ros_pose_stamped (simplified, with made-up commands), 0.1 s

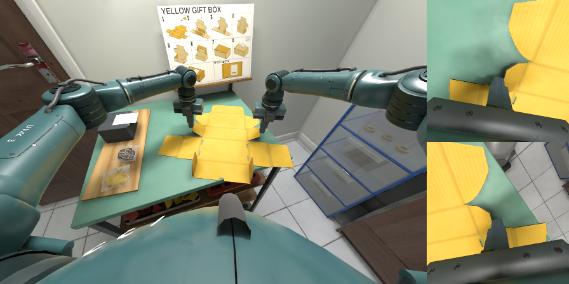R 581 -156 805, 0 -1 -100, -2 -100 1, 0. L 585 156 805, 0 2 -100, -1 -100 -2, 0. Base. Head 6 47. Camera 108 8 1217, 68 7 -73, 10 -100 0
right_pose: {position: {x: 0.5815, y: -0.1558, z: 0.8052}, orientation: {x: 1.000, y: -0.008, z: -0.002, w: 0.003}}
right_gripper: {position: 0.0000}
left_pose: {position: {x: 0.5850, y: 0.1557, z: 0.8055}, orientation: {x: -1.000, y: 0.006, z: 0.003, w: 0.009}}
left_gripper: {position: 0.0000}
base: {forward: 0.0000, left: 0.0000, turn_left: 0.000}
head: {pan: 0.100, tilt: 0.822}

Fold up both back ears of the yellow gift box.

right_pose: {position: {x: 0.5819, y: -0.1513, z: 0.8082}, orientation: {x: 1.000, y: -0.003, z: 0.000, w: -0.019}}
left_pose: {position: {x: 0.5846, y: 0.1511, z: 0.8085}, orientation: {x: -1.000, y: 0.006, z: 0.005, w: -0.013}}
base: {forward: -0.0001, left: -0.0001, turn_left: 0.000}
